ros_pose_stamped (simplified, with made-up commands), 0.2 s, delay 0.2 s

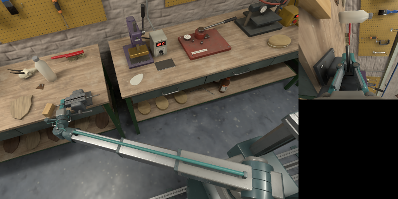R 856 -773 91, -2 -99 -10, 0 -10 99, 5. Base. Camera 435 -33 991, -11 -53 -84, -95 30 -6
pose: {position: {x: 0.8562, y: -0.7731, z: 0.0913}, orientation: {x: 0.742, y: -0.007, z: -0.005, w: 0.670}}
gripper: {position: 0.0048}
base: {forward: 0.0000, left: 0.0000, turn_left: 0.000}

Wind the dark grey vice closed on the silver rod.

pose: {position: {x: 0.8555, y: -0.7724, z: 0.0799}, orientation: {x: 0.711, y: -0.007, z: -0.006, w: 0.704}}
gripper: {position: 0.0000}
